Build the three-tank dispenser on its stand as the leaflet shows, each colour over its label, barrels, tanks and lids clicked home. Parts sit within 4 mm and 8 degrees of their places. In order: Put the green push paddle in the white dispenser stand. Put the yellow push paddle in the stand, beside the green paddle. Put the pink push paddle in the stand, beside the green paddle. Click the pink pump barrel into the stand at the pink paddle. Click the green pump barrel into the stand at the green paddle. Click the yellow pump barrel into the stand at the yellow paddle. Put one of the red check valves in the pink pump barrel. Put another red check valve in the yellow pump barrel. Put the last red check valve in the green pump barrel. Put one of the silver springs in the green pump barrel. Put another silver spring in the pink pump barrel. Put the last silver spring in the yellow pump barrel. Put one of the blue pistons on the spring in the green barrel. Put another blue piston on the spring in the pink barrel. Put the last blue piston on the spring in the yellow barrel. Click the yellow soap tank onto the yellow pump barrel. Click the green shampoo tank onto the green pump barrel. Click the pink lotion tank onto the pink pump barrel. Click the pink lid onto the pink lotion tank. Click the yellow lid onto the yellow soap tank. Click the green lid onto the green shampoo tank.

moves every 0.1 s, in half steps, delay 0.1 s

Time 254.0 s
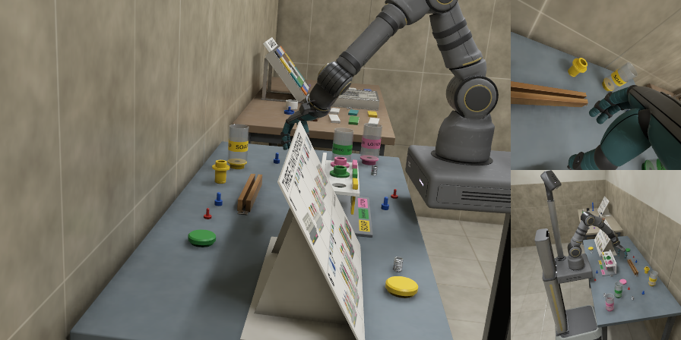C517 R529595632502600501439500579052t512507605i520571605m505571605e604498632

R390522577499466503500
R390522577499466503500
R390522577499468503500
R390522577499468503500
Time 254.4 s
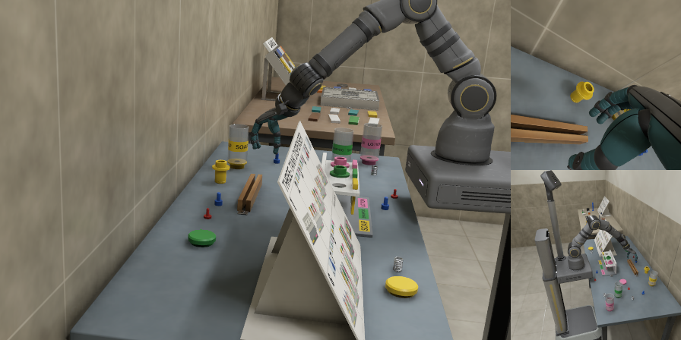C517 R510599644501600501425501566052t512507605i520571605m505571605e595504639

R390522577499470503500
R391526574499472503500
R397532569499476503500
R422544555499482503500
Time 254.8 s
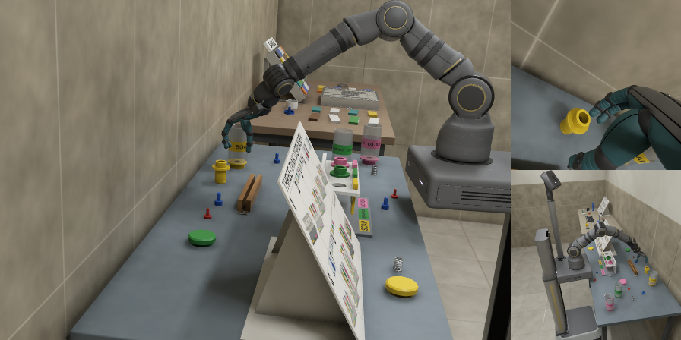C517 R492603656501600500415501553052t512507605i520571605m505571605e585515647

R449550538499488503500
R473540519
hold
R496508502
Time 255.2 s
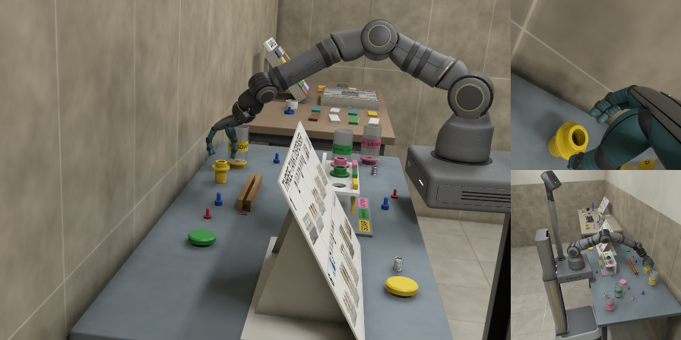C517 R484610662501600500412500547052t512507605i520571605m505571605e579528653

hold
hold
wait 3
R502498499
hold
